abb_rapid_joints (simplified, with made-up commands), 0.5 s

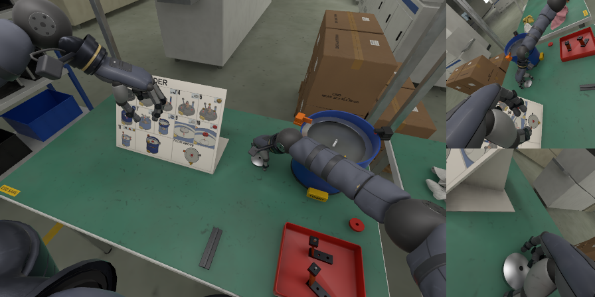R joints 64 6 -82 59 54 -44 18, 635 70 835, 1 0 -100, 76 65 1, 53, tips 15 0 124, 15 93 125, 7 44 74, -10 40 66, -21 39 59. L joints 72 87 -53 116 113 -74 -25, 416 331 1134, 0 0 -100, -57 82 0, 25, tips 15 -27 124, 23 -67 125, 6 -67 125, -10 -41 66, -22 -39 60. Torso joints 730. Base. Head 20 48. Camera 120 29 1440, 63 23 -74, 34 -94 0
T_ROB_R: MoveAbsJ [63.9,6.4,-82.4,59.0,54.0,-44.5,18.3], v10, fine, tool0;
T_ROB_R: g_MoveTo 53.2;
T_ROB_R: Set_thumb [15.0,0.3,124.3];
T_ROB_R: Set_index [15.1,93.2,125.5];
T_ROB_R: Set_middle [6.5,43.8,73.9];
T_ROB_R: Set_ring [-10.0,40.5,65.9];
T_ROB_R: Set_little [-21.3,39.3,59.4];
T_ROB_L: MoveAbsJ [72.1,86.7,-52.9,115.8,113.1,-74.0,-24.9], v10, fine, tool0;
T_ROB_L: g_MoveTo 25.0;
T_ROB_L: Set_thumb [14.9,-26.7,124.3];
T_ROB_L: Set_index [23.4,-66.5,124.9];
T_ROB_L: Set_middle [6.3,-66.7,125.3];
T_ROB_L: Set_ring [-9.8,-40.7,65.6];
T_ROB_L: Set_little [-21.6,-39.4,59.6];
Set_torso [729.6];
Set_base [0.0,0.0,0.0];
Set_head [20.1,47.9];

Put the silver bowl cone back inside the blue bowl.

T_ROB_R: MoveAbsJ [63.8,6.2,-82.4,58.0,54.7,-44.2,17.4], v10, fine, tool0;
T_ROB_R: g_MoveTo 39.1;
T_ROB_R: Set_thumb [15.0,10.3,124.3];
T_ROB_R: Set_index [15.1,83.3,125.5];
T_ROB_R: Set_middle [6.5,43.0,73.9];
T_ROB_R: Set_little [-21.0,39.3,59.5];
T_ROB_L: MoveAbsJ [72.2,85.9,-52.8,115.3,112.7,-74.5,-24.5], v10, fine, tool0;
T_ROB_L: g_MoveTo 25.3;
T_ROB_L: Set_thumb [15.0,-25.9,123.8];
T_ROB_L: Set_little [-21.7,-39.5,59.1];
Set_base [0.1,0.0,0.0];
